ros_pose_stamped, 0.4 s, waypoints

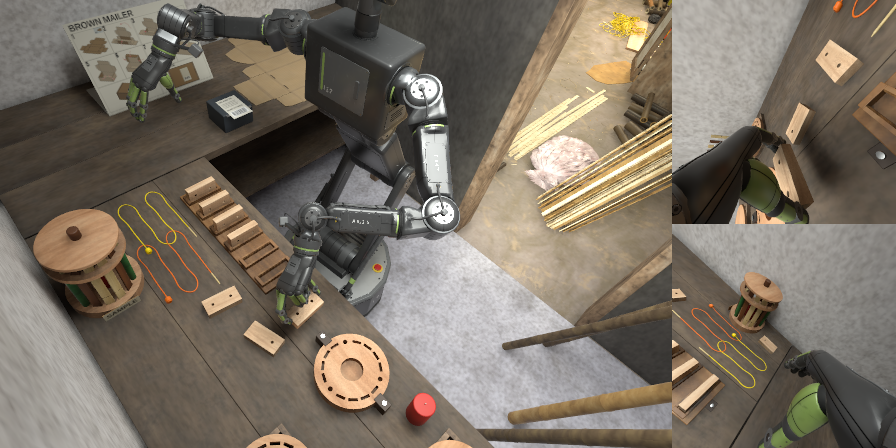R 468 -326 268, 0 0 -100, 100 0 0, 96, tips 15 -12 123, 21 106 124, 4 106 125, -13 107 122, -28 104 102. L 561 287 75, 2 47 -88, -100 4 0, 89, tips 15 6 125, 24 -101 126, 6 -96 125, -9 -41 58, -21 -40 53. Base. Camera 939 602 1001, -53 -35 -77, -64 76 9
right_pose: {position: {x: 0.4684, y: -0.3260, z: 0.2676}, orientation: {x: -0.707, y: -0.707, z: 0.000, w: 0.001}}
right_gripper: {position: 0.0960}
right_thumb: {thumb_x: 0.0150, thumb_y: -0.0120, thumb_z: 0.1231}
right_index: {index_x: 0.0211, index_y: 0.1056, index_z: 0.1242}
right_middle: {middle_x: 0.0040, middle_y: 0.1063, middle_z: 0.1253}
right_ring: {ring_x: -0.0125, ring_y: 0.1067, ring_z: 0.1216}
right_little: {little_x: -0.0281, little_y: 0.1044, little_z: 0.1022}
left_pose: {position: {x: 0.5610, y: 0.2870, z: 0.0747}, orientation: {x: -0.672, y: 0.700, z: 0.166, w: 0.174}}
left_gripper: {position: 0.0889}
left_thumb: {thumb_x: 0.0150, thumb_y: 0.0057, thumb_z: 0.1247}
left_index: {index_x: 0.0237, index_y: -0.1007, index_z: 0.1260}
left_middle: {middle_x: 0.0063, middle_y: -0.0957, middle_z: 0.1253}
left_ring: {ring_x: -0.0094, ring_y: -0.0406, ring_z: 0.0580}
left_little: {little_x: -0.0211, little_y: -0.0396, little_z: 0.0532}
base: {forward: 0.0000, left: 0.0000, turn_left: 0.000}

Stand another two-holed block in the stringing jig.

right_pose: {position: {x: 0.4684, y: -0.3255, z: 0.2678}, orientation: {x: -0.707, y: -0.707, z: 0.001, w: 0.001}}
left_pose: {position: {x: 0.5507, y: 0.2520, z: 0.1019}, orientation: {x: -0.685, y: 0.723, z: 0.069, w: 0.064}}
left_gripper: {position: 0.0729}
left_thumb: {thumb_x: 0.0149, thumb_y: -0.0075, thumb_z: 0.1272}
left_index: {index_x: 0.0235, index_y: -0.0949, index_z: 0.1278}
left_middle: {middle_x: 0.0062, middle_y: -0.0868, middle_z: 0.1251}
left_ring: {ring_x: -0.0105, ring_y: -0.0415, ring_z: 0.0562}
left_little: {little_x: -0.0211, little_y: -0.0405, little_z: 0.0514}
base: {forward: 0.0000, left: -0.0001, turn_left: 0.000}
